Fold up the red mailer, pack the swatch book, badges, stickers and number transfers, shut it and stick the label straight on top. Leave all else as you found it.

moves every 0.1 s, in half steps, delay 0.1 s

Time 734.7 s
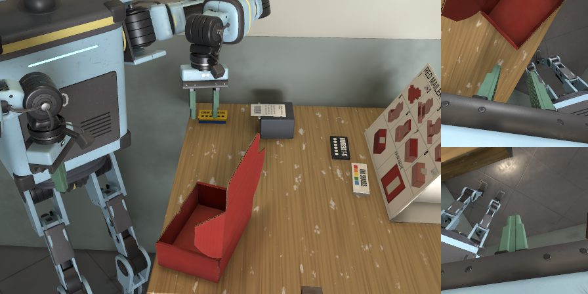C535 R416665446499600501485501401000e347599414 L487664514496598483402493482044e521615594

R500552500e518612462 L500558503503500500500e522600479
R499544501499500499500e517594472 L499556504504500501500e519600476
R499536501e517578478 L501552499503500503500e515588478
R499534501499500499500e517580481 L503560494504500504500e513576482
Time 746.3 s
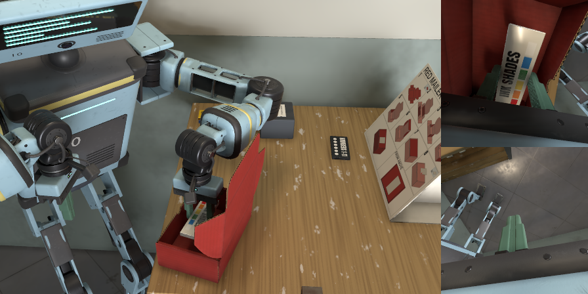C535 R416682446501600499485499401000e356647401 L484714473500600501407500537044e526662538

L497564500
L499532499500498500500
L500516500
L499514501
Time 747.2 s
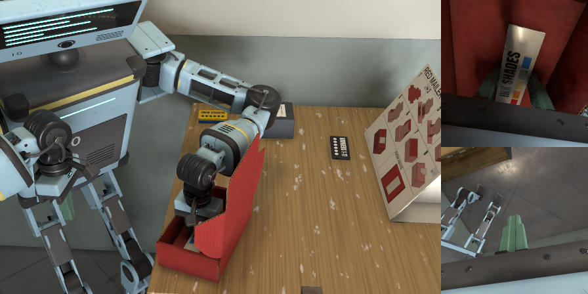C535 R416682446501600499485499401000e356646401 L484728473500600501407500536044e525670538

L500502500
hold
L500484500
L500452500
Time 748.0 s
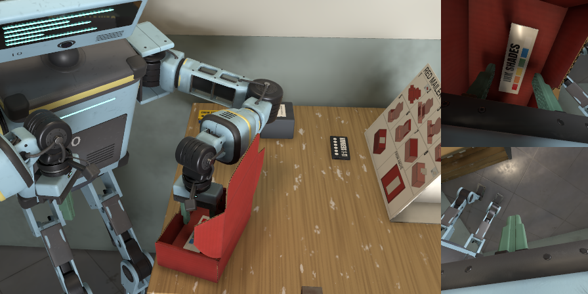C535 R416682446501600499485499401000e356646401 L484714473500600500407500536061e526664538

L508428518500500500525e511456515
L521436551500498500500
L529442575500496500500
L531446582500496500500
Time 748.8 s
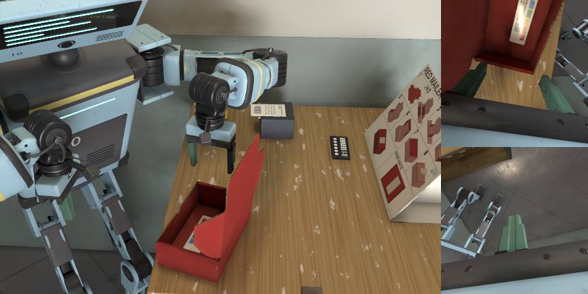C535 R416682446501600499485499401000e356646401 L493686496500600500406500533086e532649561

L556448567501496501500
L571454556501496501500
L583462543500496500500
L591470531500496500500
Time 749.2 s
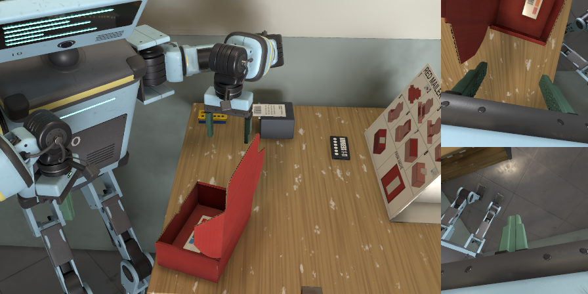C535 R416682446501600499485499401000e356646401 L505674511500600500405500530086e530646579

L597482521501496499500e492494533
L601494513501494499500
L604500508
L604504505501496499500
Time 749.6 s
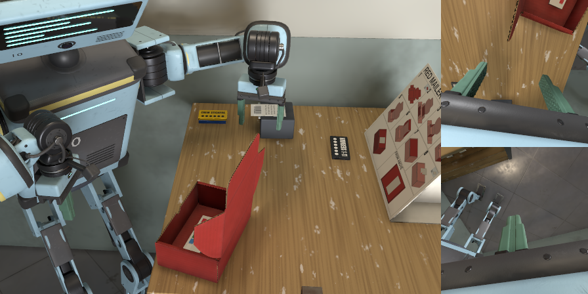C535 R416683446501600499485499401000e356647401 L526670516499600500404499527086e528645587

L600512512501496499500
L593522525500496500500
L583534543499496499500
L569546557500496497500
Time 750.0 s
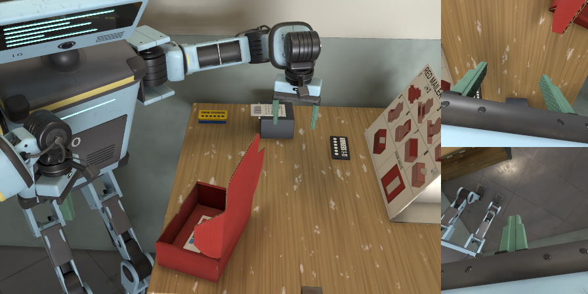C535 R416682446501600499485499401000e356647401 L548672520499600500403499524086e528647588

L560552568501494499500
L553552570
L552552571500496497500
L552554571499496499500
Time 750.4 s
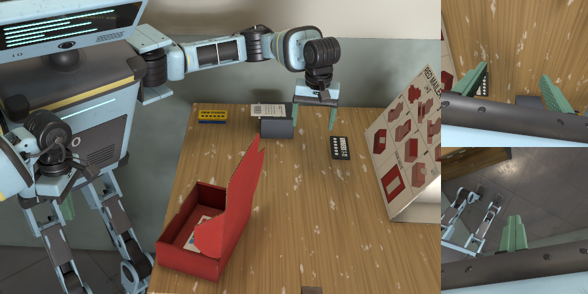C535 R416682446501600499485499401000e356647401 L561683534499600501402499521086e525649598

L552554571500496500500
L554552571501496499500
L553552570501496499500
L552552571500496500500
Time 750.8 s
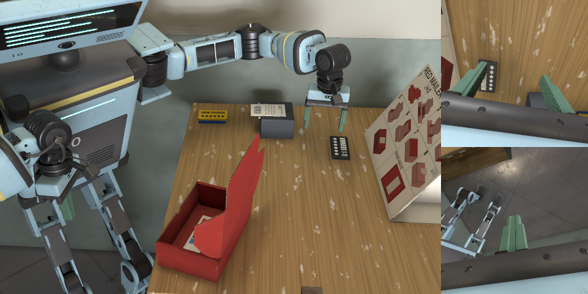C535 R416682446501600499485499401000e356647401 L573695550500600500402500518086e521650605

L552552571500496500500
L553552570499496499500
L551552568499496499500
L552552571501496499500
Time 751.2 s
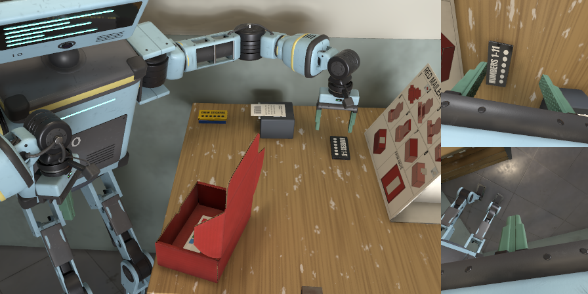C535 R416682446501600499485499401000e356647401 L585707565499600500401499515086e520651607

L541540553
L520518523
L504504504
hold
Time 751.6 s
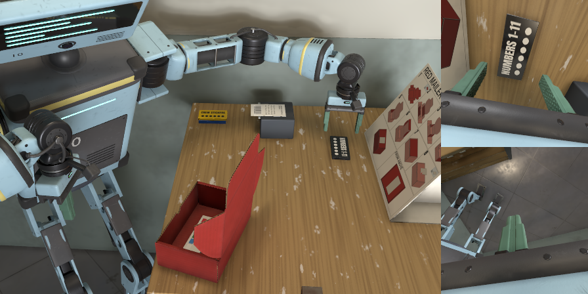C535 R416682446501600499485499401000e356647401 L593715577500600500401500513086e521654604

L499500499500498500500
hold
hold
L500540479
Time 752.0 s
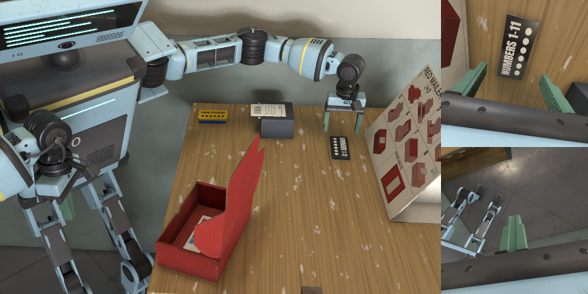C535 R416682446501600499485499401000e356647401 L593715576500600500401500513086e521654604

L500574462500500500494
L499564472
L500532492500500500496
L500518500
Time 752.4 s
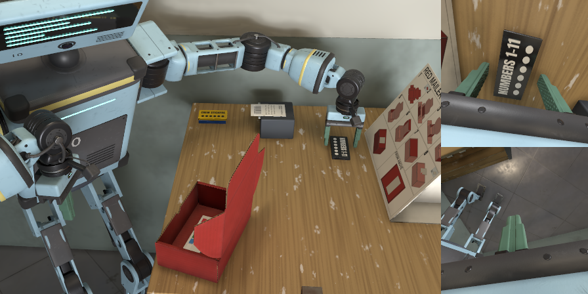C535 R416683446501600499485499401000e356647401 L593726571500600501401499513080e523657601

L499516501
L500510500
hold
hold
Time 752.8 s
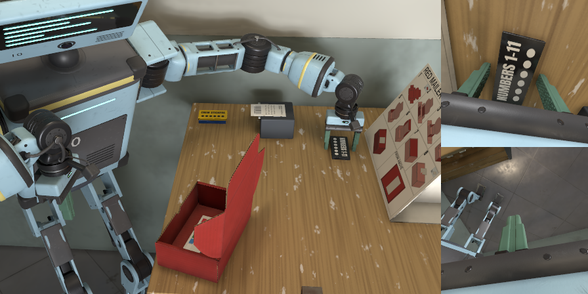C535 R416682446501600499485499401000e357647401 L593729571500600500401500513076e523658600

L500504500500500500494
hold
L500504500500500503494
hold
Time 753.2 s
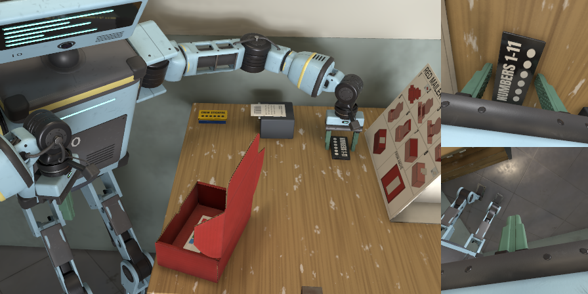C535 R416682446501600499485499401000e356647401 L593729571500600500401500512064e523658600

L500504500500500500494
hold
L497504500501500501494
hold
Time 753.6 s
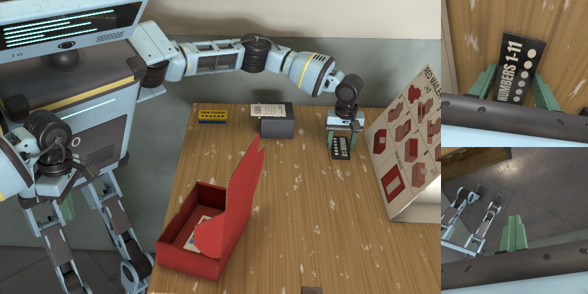C535 R416682446501600499485499401000e356647401 L593729571500600500401500512055e523658600

L499504499501500501494
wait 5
L500458500
L499414499
L494394495
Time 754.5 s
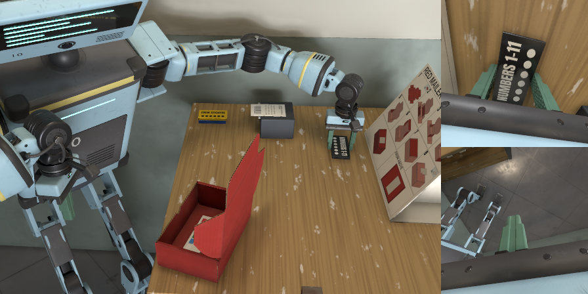C535 R416683446501600499485499401000e356647401 L593726571500600501401500512055e523657601

L487400485500502500500
L473414467
L459432447500504500500
L449444435
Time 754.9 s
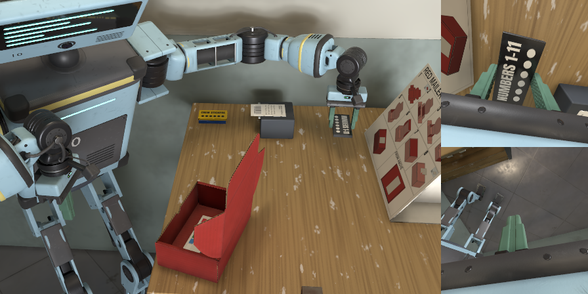C535 R416682446501600499485499401000e357647401 L590704567500600500401500513055e522652604

L441450428499504501500
L440454426499504501500
L441456425500504503500
L441456425500506503500
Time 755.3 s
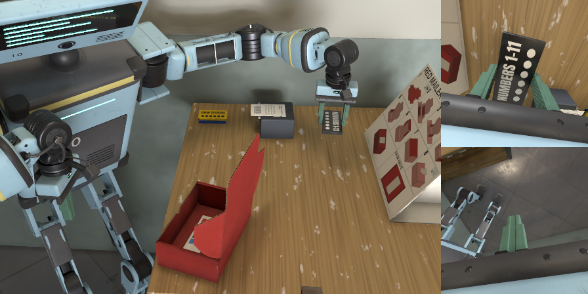C535 R416682446501600499485499401000e357647401 L577692552501600500401500516055e521651604

L443456426500506500500e516494471
L443456426500504500500e515490468
L441454425500504500500
L440456426499504501500
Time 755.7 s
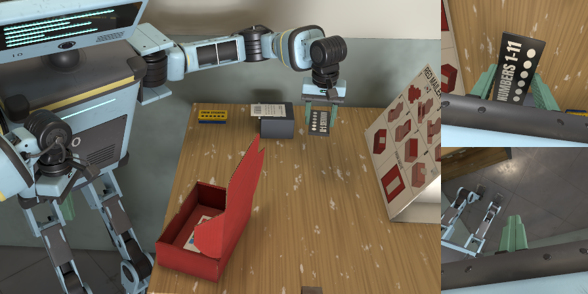C535 R416682446501600499485499401000e357647401 L564682536500600501402500520055e525650598

L439458431499504501500
L429462441500504500500
L417470454500504500500e507486477
L405482471499506501500e501480493
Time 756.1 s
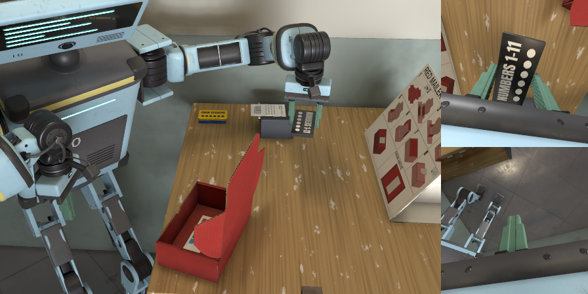C535 R416682446501600499485499401000e357647401 L550673521500600500403500523055e528649588

L399490487
L396496495499504501500
L396502495501506501500
L399510487
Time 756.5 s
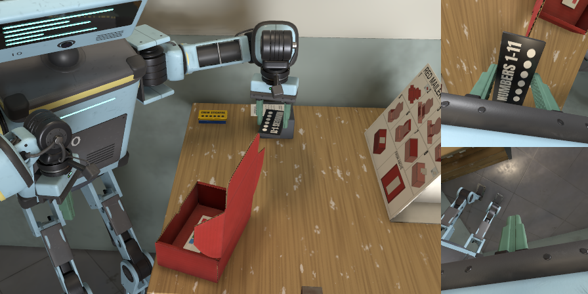C535 R416682446501600499485499401000e356646401 L528670517501600500403501526055e528646587

L401520478500504503500
L408530468499506501500
L416540459499506501500e510502439
L429548444500504503500
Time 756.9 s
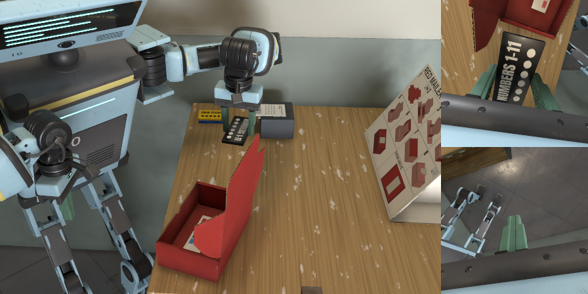C535 R416682446501600499485499401000e356646401 L506674512501600500405501530055e530647580

L443552432499504501500
L457556423499504501500
L465558420499504501500
L469558418500504500500
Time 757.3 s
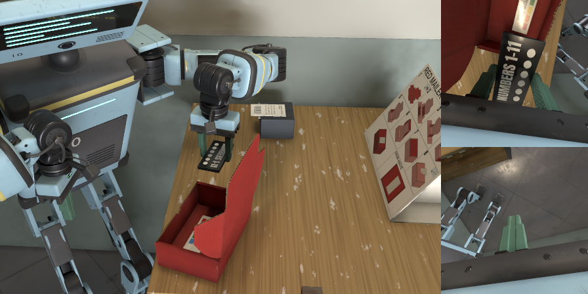C535 R416682446501600499485499401000e357647401 L493685498500600501406500533055e532650562

L469556418500506500500
L469556418e480524417
L472560423497504500500e480524430
L484572453e485532462
